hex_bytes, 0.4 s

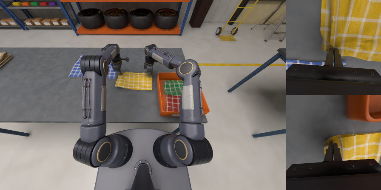R 54 610 586, 0 100 -4, -5 -4 -100, 2. L -201 610 600, 0 100 -3, -5 -3 -100, 3. Base. Head 0 58. Camera 1451, 0 85 53, 100 0 0

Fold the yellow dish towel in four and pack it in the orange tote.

8077FC8077FC7FA801BC97F67FD809800800800BDA800800800800800
